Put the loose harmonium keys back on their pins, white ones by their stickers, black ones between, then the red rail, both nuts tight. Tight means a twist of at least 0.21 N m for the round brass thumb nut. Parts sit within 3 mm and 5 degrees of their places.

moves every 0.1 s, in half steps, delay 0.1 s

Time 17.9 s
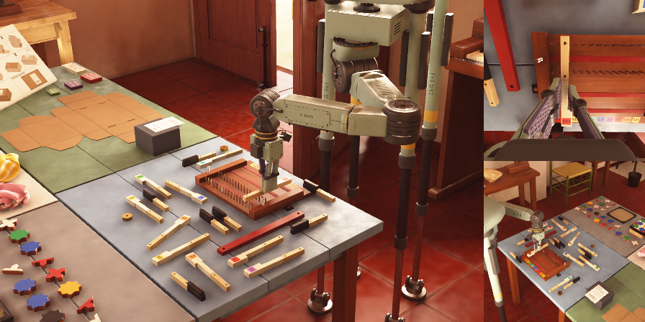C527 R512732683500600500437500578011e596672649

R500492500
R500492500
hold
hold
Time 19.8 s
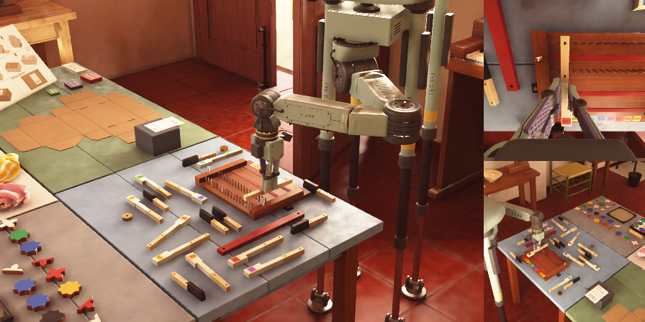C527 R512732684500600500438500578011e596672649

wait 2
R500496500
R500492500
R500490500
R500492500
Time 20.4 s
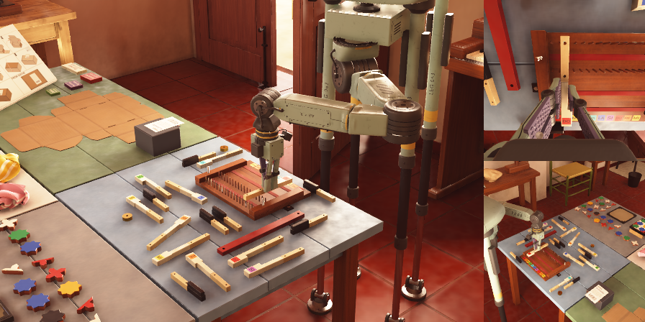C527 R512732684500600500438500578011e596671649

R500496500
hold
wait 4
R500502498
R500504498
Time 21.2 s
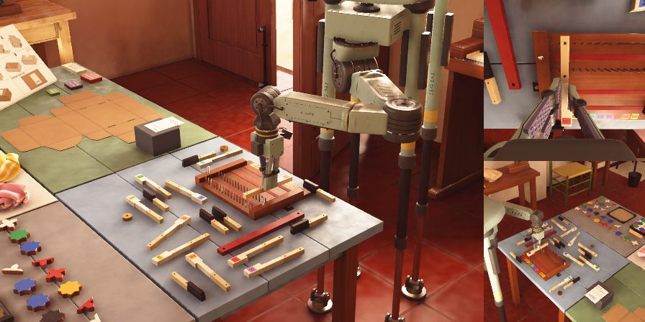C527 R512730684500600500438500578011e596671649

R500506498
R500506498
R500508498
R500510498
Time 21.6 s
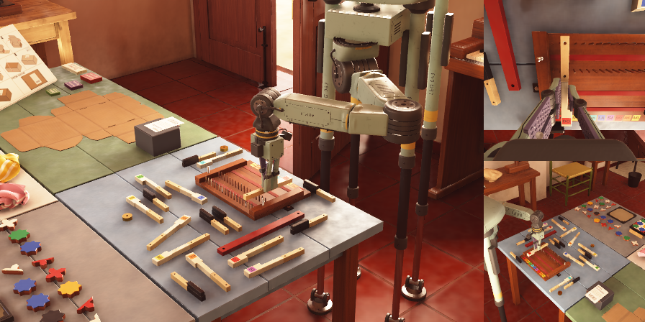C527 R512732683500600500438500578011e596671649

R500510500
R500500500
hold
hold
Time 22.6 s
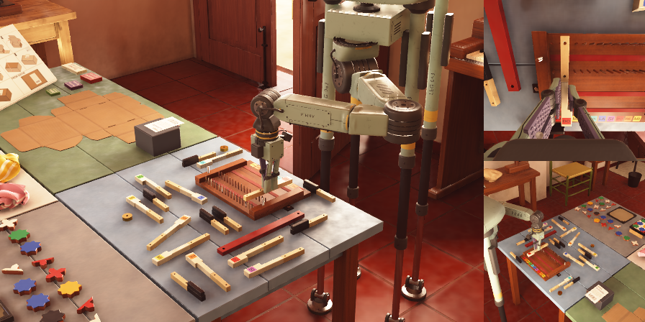C527 R512732683500600500438500578011e596672649

R500492500
hold
hold
hold
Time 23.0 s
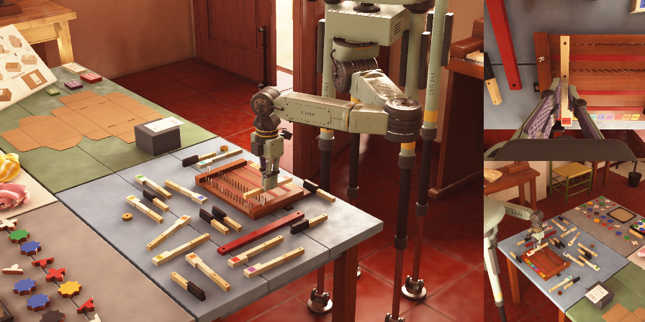C527 R512731683500600500438500578011e596671649

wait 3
R498502502500498500500
R496504502
R496506502
R498506502
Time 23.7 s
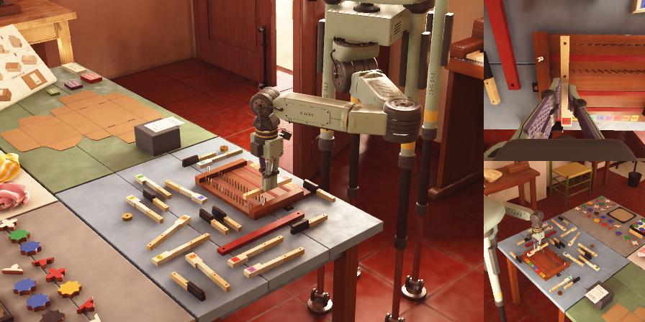C527 R512731684500600500437500578011e596671649

R500508502
R500510500
R500510500
R500500500
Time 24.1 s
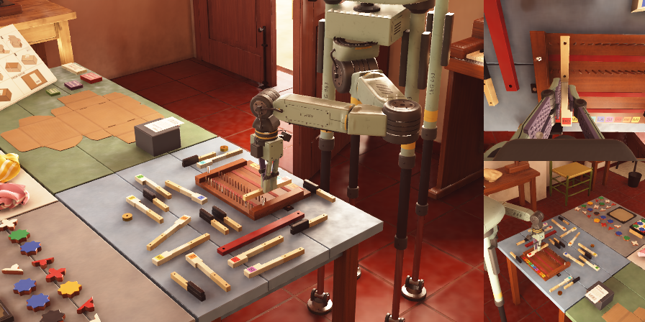C527 R512732684499600500437500578011e595672649

hold
hold
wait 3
R500496498
R500494498
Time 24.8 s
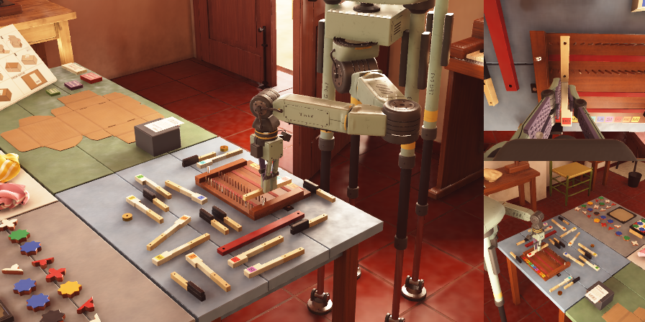C527 R512732684500600500437500578011e595671649

R500492500
R500492500
hold
hold
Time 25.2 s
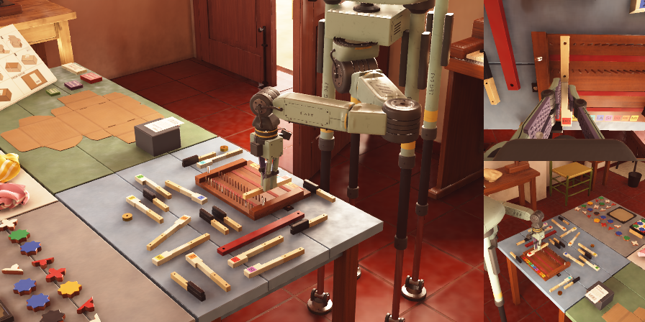C527 R512731684500600500437500578011e595671648

hold
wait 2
R500500500500500498500
R500498500502500498500
R500498500501500496500
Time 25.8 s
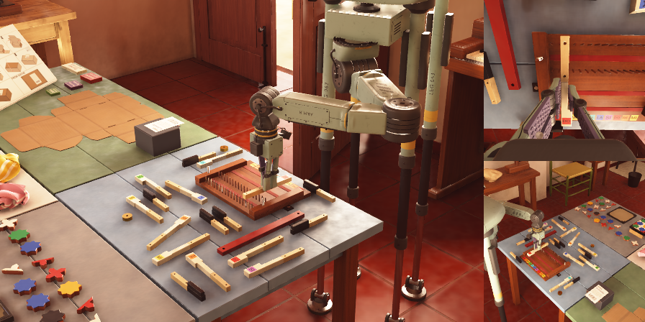C527 R512731684501600500437500578011e595671648

R500498500502500498500
R500498500502500498500
R500498500502500498500
R500498500502500498500
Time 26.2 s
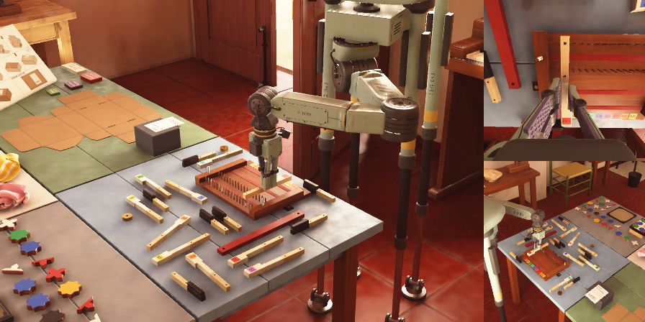C527 R512730684502600502437500578011e594670648

R500500500
hold
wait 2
R502500498
R503500496
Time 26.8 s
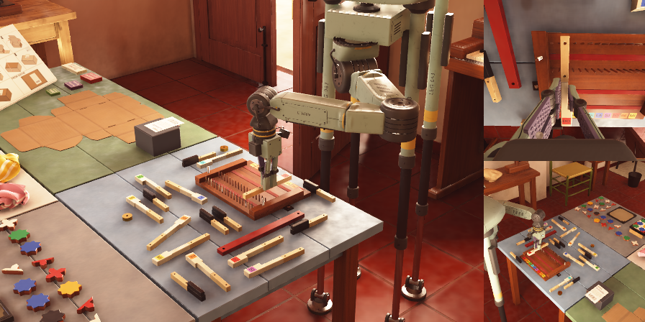C527 R512730684503600502437500578011e594670648

R507502489
R512502484
R516502480
R514502482
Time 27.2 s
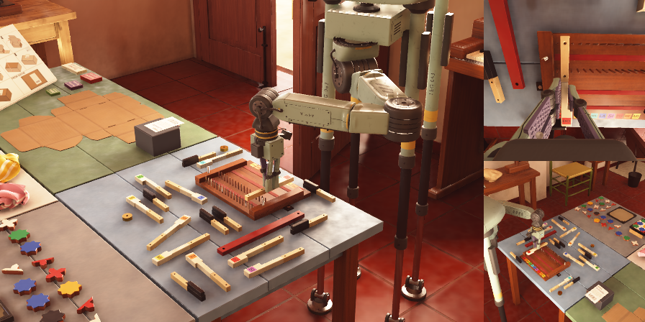C527 R514730681503600502437500578011e596670649

R508502487
R505500493
hold
hold
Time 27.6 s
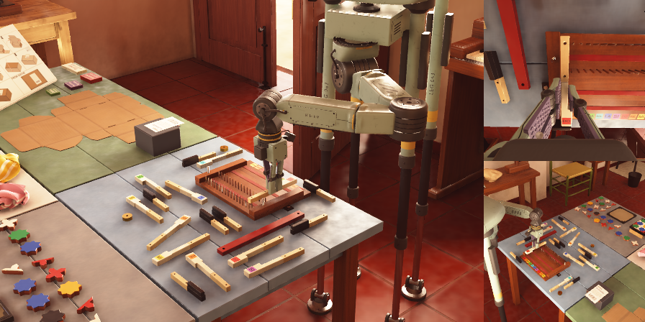C527 R515731679503600502437500578011e599670649

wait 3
R500502500500502500500
R502504498
R502508498
R500508500
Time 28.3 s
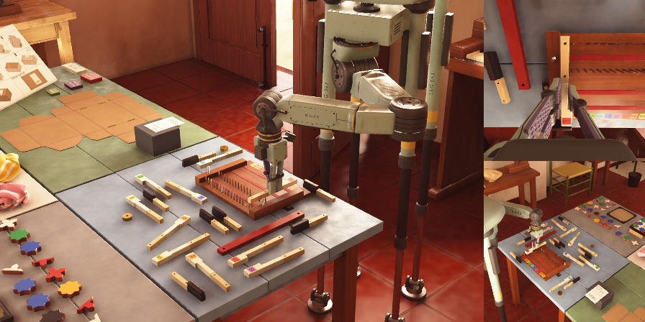C527 R516731679503600502438500578011e600670649

R500508500
R500508500
R500510500
R500510500
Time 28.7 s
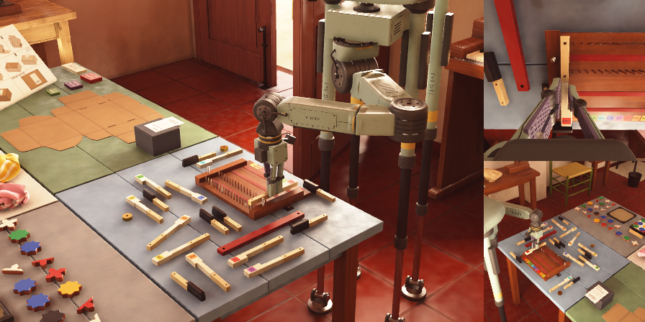C527 R516733679503600502438500578011e600671649

R500510500
R500510500
R500508500
R500506500
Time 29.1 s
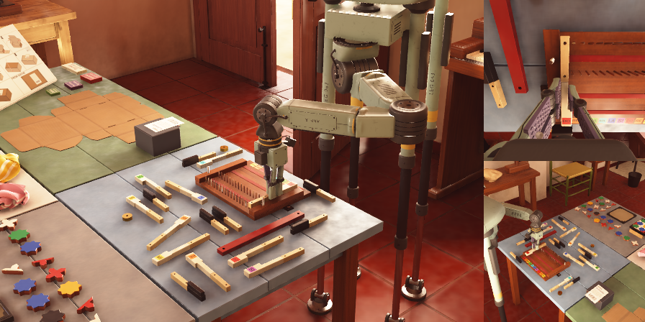C527 R516735679503600502438500578011e600672649

R500504500500500500510
R500502498500500500505
hold
hold
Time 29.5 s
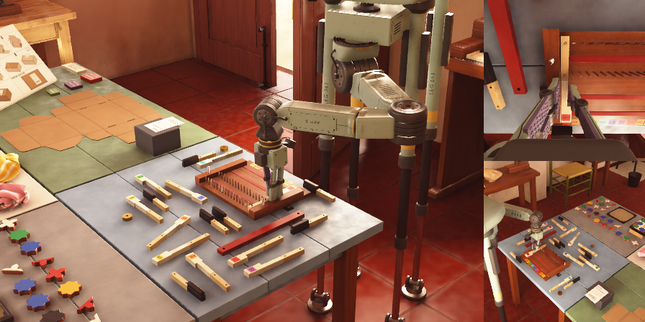C527 R515736679503600502438500578018e600673649

hold
hold
R500492500
R500482500498500502500
R495466493498496502500
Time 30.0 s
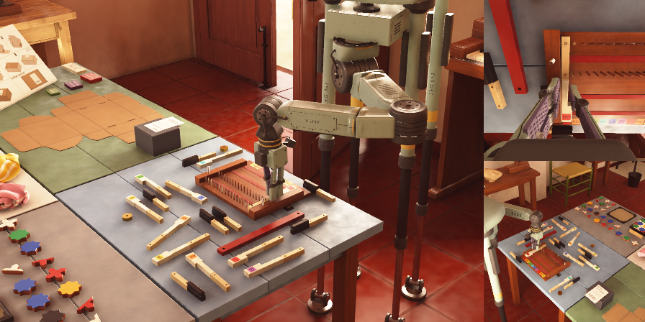C527 R515735679503600502438500578017e600672649

R490456481498488502507
R477466457498476502500
R465484432498464502500
R453496411498452502500e475502495
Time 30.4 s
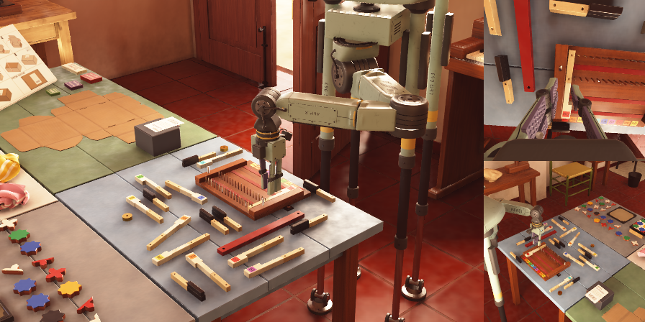C527 R513728674501600501432500573024e600669649

R445500398498444500500e461502493
R442500390498442500500e453504492
R444500390498442500500e453498494
R442500388498440500500
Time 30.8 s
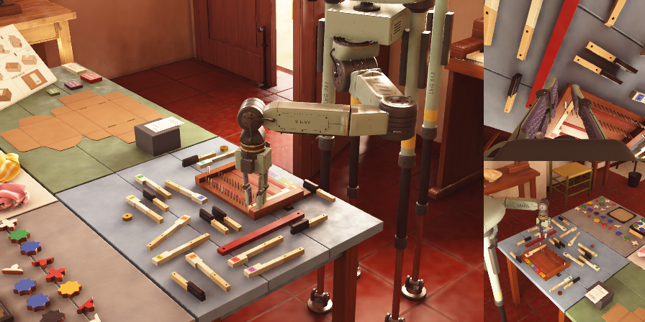C527 R501727651501600501408500538024e593669648

R442502392498442500500
R442498390498440502500
R444502392498440502500
R442502388498440500500
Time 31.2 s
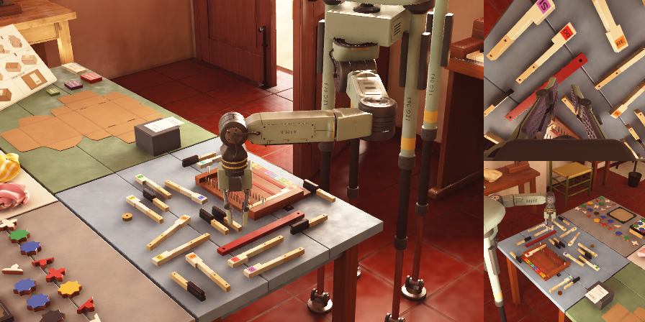C527 R490727629500600501400500497024e580668647

R442504390498442500500
R445510396496444500500
R450518403496448500500
R461526428496460500500
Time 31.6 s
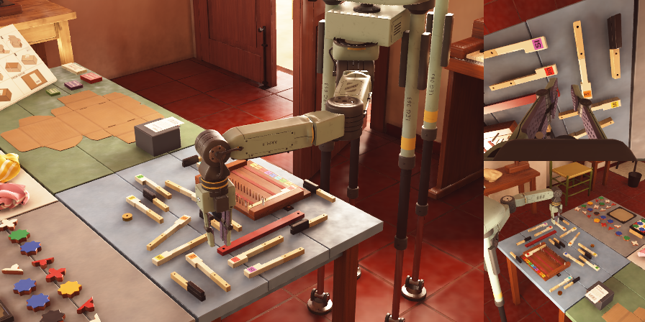C527 R478728607500600502410501457024e560668649

R474528451496472500500
R486522471496486500500
R492514487496494500500
hold
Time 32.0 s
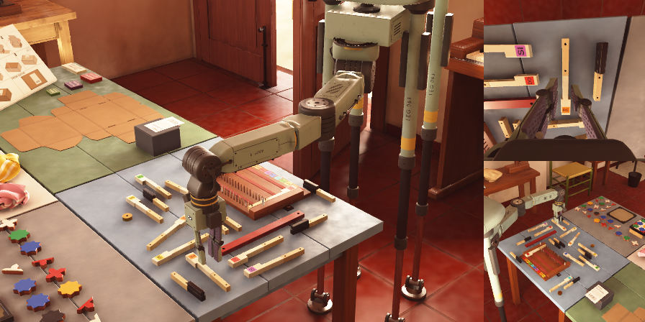C527 R474733598500600501418501442024e543671655

hold
R500500500
hold
hold
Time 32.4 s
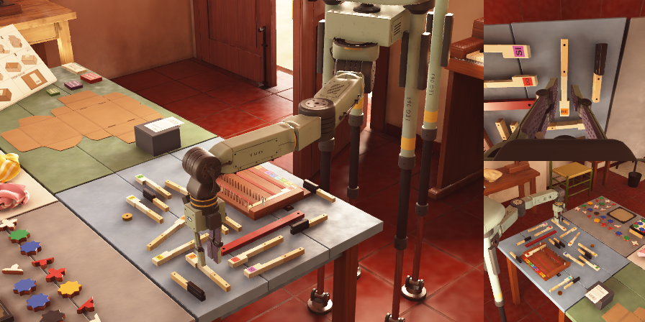C527 R473734598500600500419500442024e543671655

R500502500
R500508500
R500518500
R500526500
R500530500
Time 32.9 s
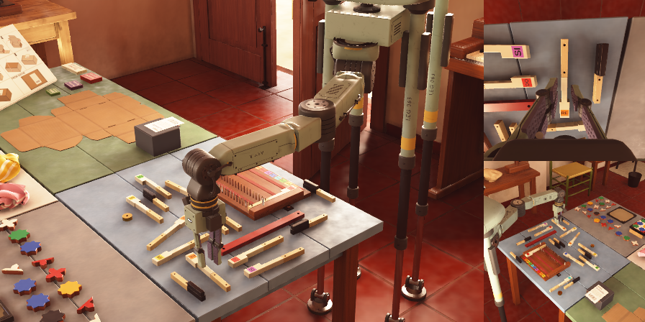C527 R473735598500600500419500442024e544672655

R500530500
R500520502
R500512502500500500476
hold
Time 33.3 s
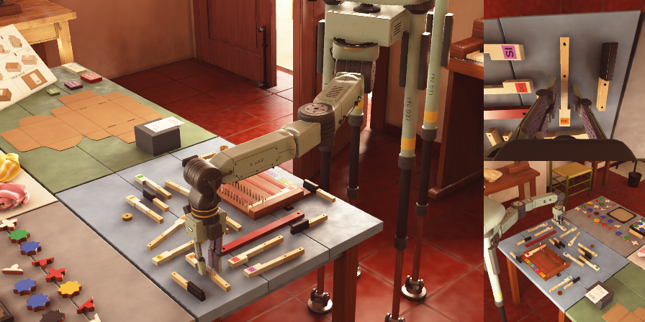C527 R473741598500600500419500442024e543675655

R500502498
hold
hold
hold
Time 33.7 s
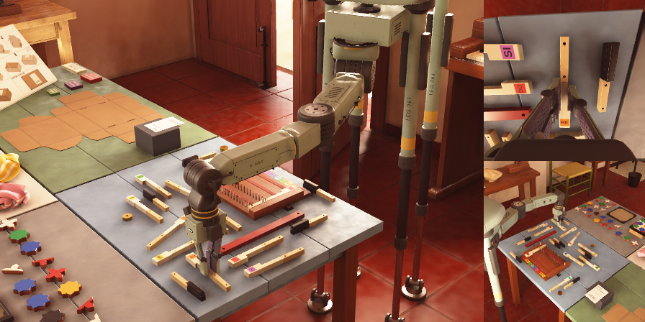C527 R473741598500600500419500442012e543675655

hold
hold
R500494500
R500482502
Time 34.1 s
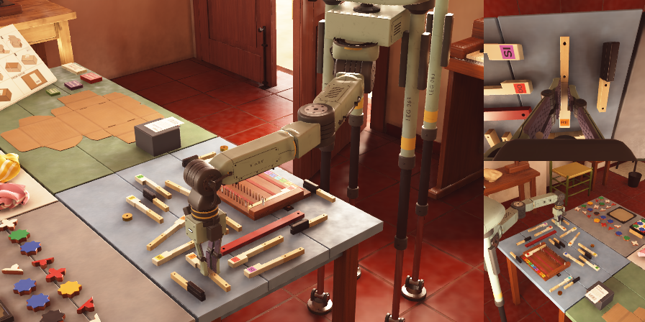C527 R473741598500600500419500442012e543675655

R503456506500504500500
R506434513500508500500
R516430534500518500500
R525444559502530500500
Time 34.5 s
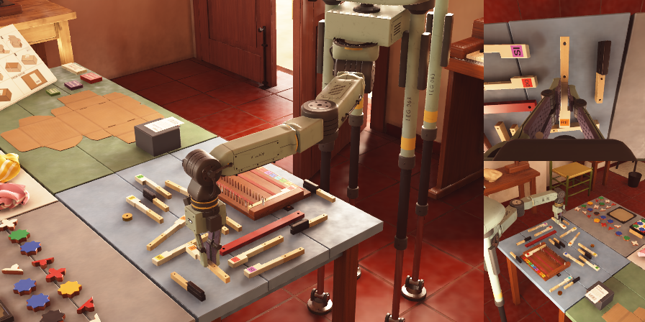C527 R473736599500600500418500443011e546671653

R541466586502542500500
R547486605502552500500
R553498616502558500500e599504484
R553500618504560498500e584506492
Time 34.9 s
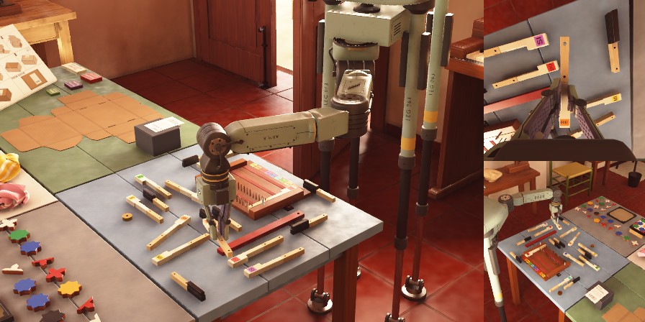C527 R481726615499600499405499469011e566666648

R553502618504560498500e576508497
R553502618504560498500
R553500618504560498500
R551498619502560500500
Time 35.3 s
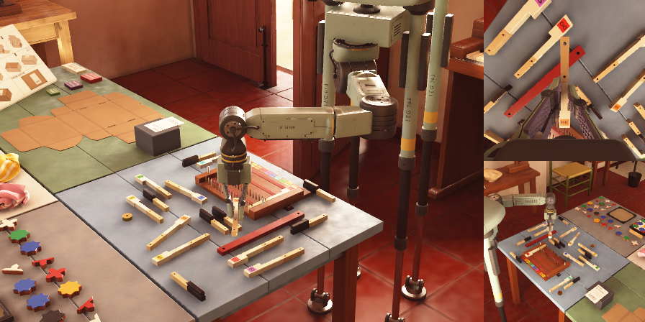C527 R492726639500600499401500510011e582667647

R551500619502560500500
R551502619502560498500
R550502615504560498500
R548502611504558498500
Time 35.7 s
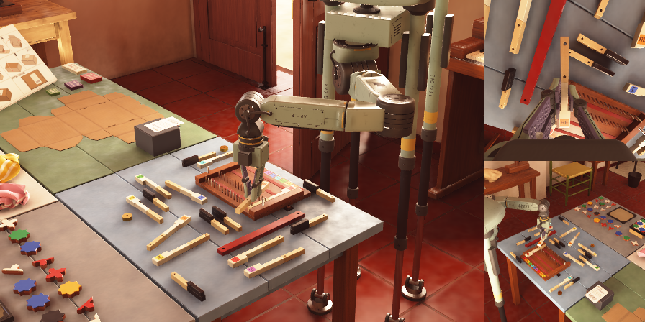C527 R502725663499600499413500550011e591667648

R541506592502546500500e512512501
R528514567502534500500e504516501
R517522538502520500500e502518500
R508528519502510498500
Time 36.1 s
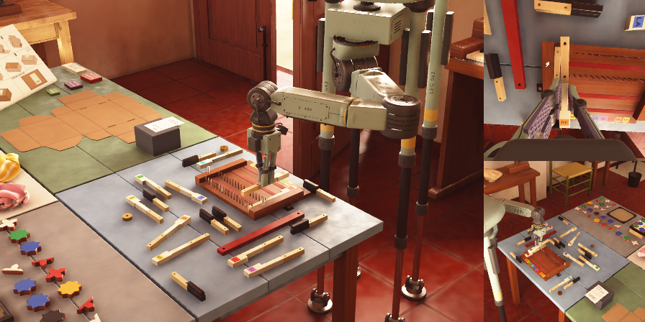C527 R510726682499600499435500576011e595668648

R501518506
R500514502
hold
hold
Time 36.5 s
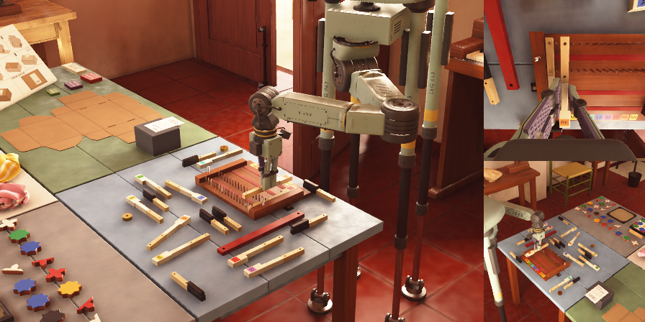C527 R511731685500600500438500578011e594671648

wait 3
R498500500
R498502500
R498504500
R498504500
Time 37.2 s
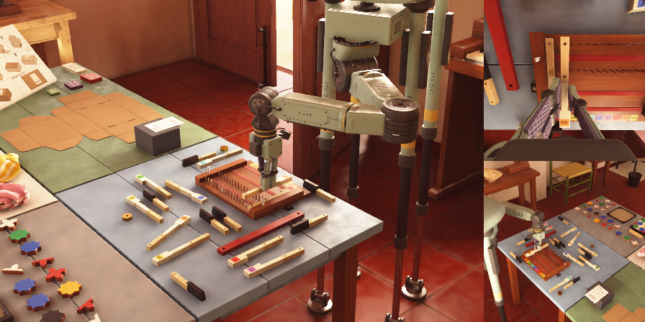C527 R511731684500600500438500578011e594671648

R498506498
R500508500
R500510500
R500510500
